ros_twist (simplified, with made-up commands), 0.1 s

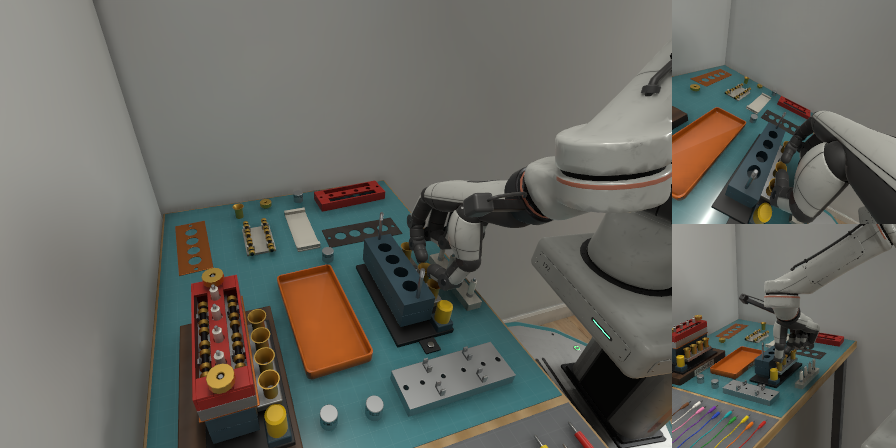R 505 50 64, 18 -3 -98, 15 -99 5, 5, tips 24 47 155, 26 82 157, 9 64 89, -14 61 79, -31 59 72. Base. Camera 713 451 462, -13 -80 -59, -99 15 1

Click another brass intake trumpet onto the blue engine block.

twist: {linear: {x: -0.001, y: -0.002, z: -0.025}, angular: {x: 0.00, y: 0.00, z: 0.00}}
gripper: {position: 0.000}
thumb: {thumb_x: 0.000, thumb_y: 0.000, thumb_z: 0.000}
index: {index_x: 0.000, index_y: 0.000, index_z: 0.000}
middle: {middle_x: 0.000, middle_y: 0.000, middle_z: 0.000}
ring: {ring_x: 0.000, ring_y: 0.000, ring_z: 0.000}
little: {little_x: 0.000, little_y: 0.000, little_z: 0.000}
cmd_vel: {linear: {x: 0.000, y: 0.000}, angular: {z: 0.00}}
